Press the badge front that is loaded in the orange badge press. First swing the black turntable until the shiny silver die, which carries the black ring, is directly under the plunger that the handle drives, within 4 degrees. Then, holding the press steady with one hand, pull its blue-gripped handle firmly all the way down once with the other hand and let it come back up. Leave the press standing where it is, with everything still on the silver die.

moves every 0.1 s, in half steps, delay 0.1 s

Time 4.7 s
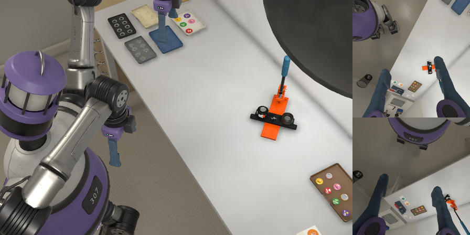C553 R458744409500600500528500596100e416704341 L487728505500600500528500596100e423710534

hold
R500504500 L500504500
R500516500e500516500 L500516500e500516500
R500532500e500534500 L500532500e500534500
R500544500e500542500 L500544500e499544502
R500550500e501542498 L500550500e499544504
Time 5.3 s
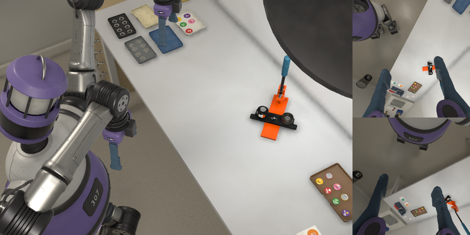C553 R458751408500600500528500596100e416710341 L487734505500600500528500596100e423716534

R500548500e503542497 L500548500e499542504
R500540500e501540498 L500540500e500540500
R500538500e500540500 L500538500e500540500
R500538500e499540502 L500538500e500540500
R500540500e500540500 L500540500e500540500
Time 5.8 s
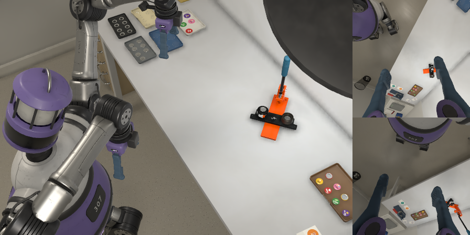C553 R458763409500600500528500596100e417722341 L487746505500600500528500596100e423728535

R500538500e500540500 L500538500e500538500
R500530500e497538503 L500530500e501534496
R500514500e496526505 L500514500e501522493
hold
hold
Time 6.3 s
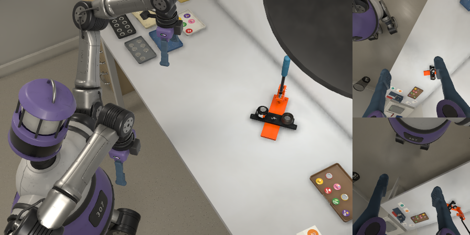C553 R458769409500600500528500596100e416729342 L487752505500600500528500596100e423735534

hold
hold
hold
L500502503
L502506513498500499500
L506510527498502496500
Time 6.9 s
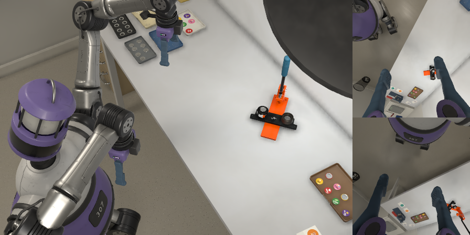C553 R458769408500600500528500596100e416729341 L488753506501600499528500596100e423736535

L510516540500502494500
L515526553500502494500e491524529
L517534565499504492500e488532535
L521544576498508490500e489544543
L524554582498510490500e493552547
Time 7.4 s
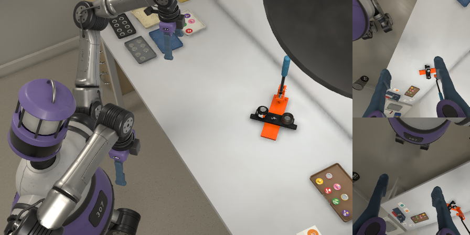C553 R457769408500600500528500596100e416729341 L492761522508600498532500595100e420744544

L529568583501512490500e496562550
L533580581504516490500e501572551
L539592577506520490500e508580549
L547604568508526488500
L555612550509532489500
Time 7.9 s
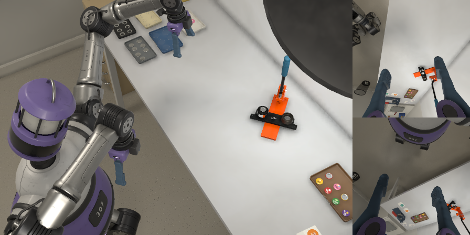C553 R457769409500600500528500596100e416729341 L502785544517598498548494587100e422766558

L563618531514538491500e533596529
L572624509519546490500e545602521
L573624492523550491500e552596510
L564616481528548498500e555584500
L549606474534546503500e553562493
